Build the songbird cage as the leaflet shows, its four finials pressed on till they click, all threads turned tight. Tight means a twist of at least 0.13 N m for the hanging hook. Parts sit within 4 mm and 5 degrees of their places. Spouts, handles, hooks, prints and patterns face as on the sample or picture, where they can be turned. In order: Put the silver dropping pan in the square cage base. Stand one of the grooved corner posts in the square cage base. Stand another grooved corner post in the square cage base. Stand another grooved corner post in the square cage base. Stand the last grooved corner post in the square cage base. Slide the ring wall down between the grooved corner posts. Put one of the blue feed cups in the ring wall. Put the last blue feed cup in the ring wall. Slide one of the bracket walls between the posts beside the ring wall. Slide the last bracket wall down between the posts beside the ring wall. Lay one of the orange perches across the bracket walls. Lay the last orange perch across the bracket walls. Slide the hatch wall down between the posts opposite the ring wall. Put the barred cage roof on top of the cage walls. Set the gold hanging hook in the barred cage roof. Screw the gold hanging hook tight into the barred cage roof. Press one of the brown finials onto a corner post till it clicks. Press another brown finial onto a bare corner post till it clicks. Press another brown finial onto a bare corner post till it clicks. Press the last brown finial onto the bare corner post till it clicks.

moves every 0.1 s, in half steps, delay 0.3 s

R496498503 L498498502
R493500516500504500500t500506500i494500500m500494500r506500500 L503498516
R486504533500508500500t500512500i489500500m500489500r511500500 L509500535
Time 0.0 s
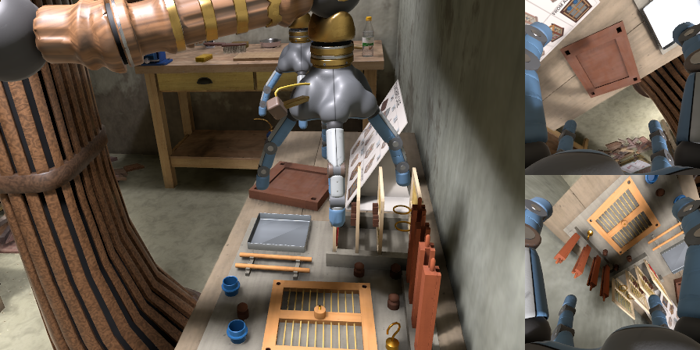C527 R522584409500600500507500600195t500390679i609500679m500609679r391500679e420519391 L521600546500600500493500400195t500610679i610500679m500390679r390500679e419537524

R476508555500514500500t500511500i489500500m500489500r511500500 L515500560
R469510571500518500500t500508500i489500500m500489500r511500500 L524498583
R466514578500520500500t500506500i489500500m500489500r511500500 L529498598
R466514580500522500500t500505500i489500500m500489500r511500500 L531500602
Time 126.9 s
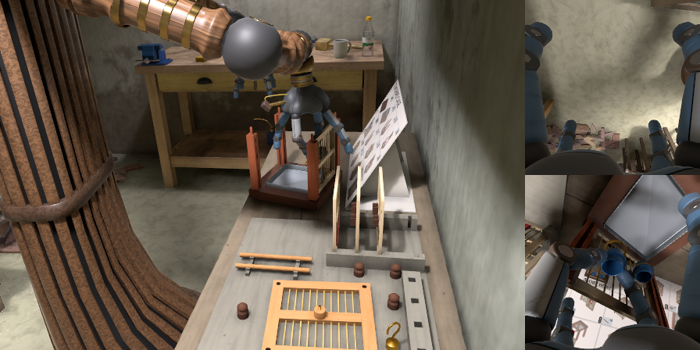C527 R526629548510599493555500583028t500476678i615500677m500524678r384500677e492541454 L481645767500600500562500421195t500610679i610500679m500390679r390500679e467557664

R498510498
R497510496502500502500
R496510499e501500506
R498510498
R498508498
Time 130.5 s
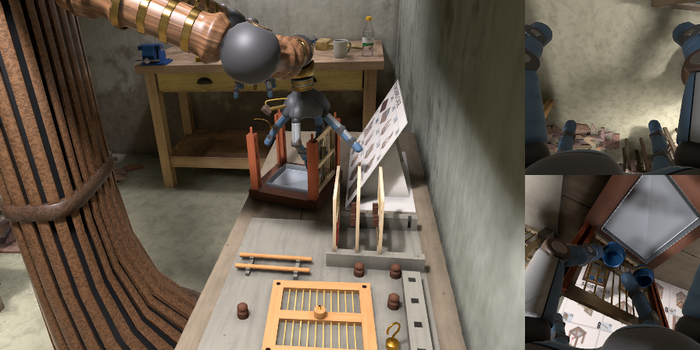C527 R526625548509599495555499584045t500468679i646500657m499533679r354500658e492540452 L481645767500600500562500421195t500610679i610500679m500390679r390500679e467557664

R498436498
R498458498
R498480498
hold
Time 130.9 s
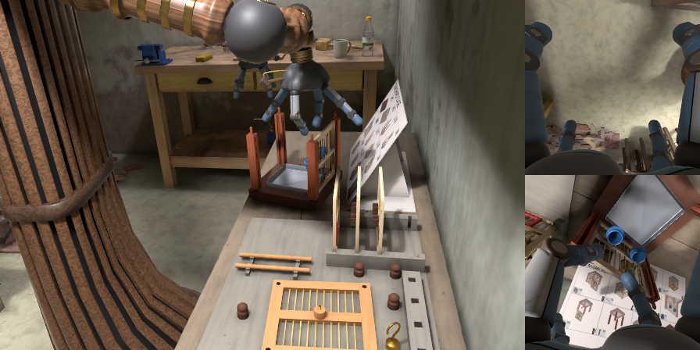C527 R526610548509599495555499583045t500468679i646500657m499533679r354500658e494531451 L481645767500600500562500421195t500610679i610500679m500390679r390500679e467557664

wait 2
Rt500494502i497500502m501506502r503500502
Rt500472506i488500509m501527506r512500509
Rt500449505i476500516m500554505r524500516
Rt500442499i470500517m500565498r530500517
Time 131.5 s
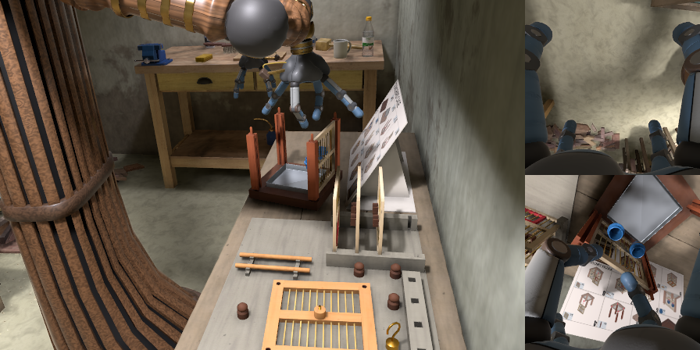C527 R526608549509599495555499583045t500468679i646500658m500533679r354500658e495530451 L482645767500600500562500421195t500610679i610500679m500390679r390500679e467557664

Rt500454494i476500512m500551493r524500512
Rt500472494i486500506
Rt500486496m500511497
Rt500494498
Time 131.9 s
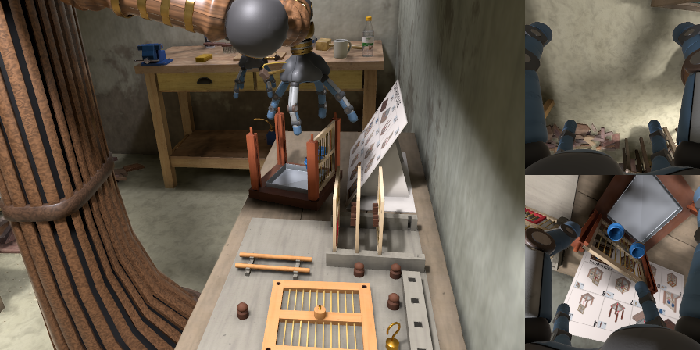C527 R526608549509599495555499583163t500409684i619500675m500592684r382500675e495530451 L482645767500600500562500421195t500610679i610500679m500390679r390500679e467557664

hold
Rt500504500i498500500m500499500r502500500
R502492487500502500500t500514500i493500500m500493500r508500500
R507486472502504500500i488500500m500488500r513500500
